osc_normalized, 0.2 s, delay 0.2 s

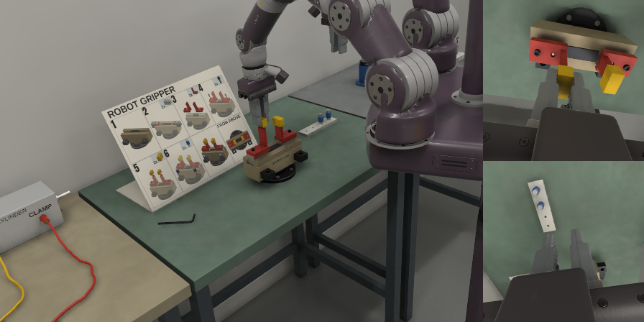R 349 -394 274, 0 -1 -100, -91 42 -1, 19. L 471 -43 185, -1 0 -100, -42 -91 0, 16. Base. Camera -99 1131 764, 42 -77 -47, -90 -42 -12

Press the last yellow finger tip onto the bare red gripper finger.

[0.000, 0.000, 0.000, 0.000, 0.000, 0.000, 0.60, -0.001, -0.002, -0.033, 0.000, 0.000, 0.000, 1.00, 0.000, 0.000, 0.000]
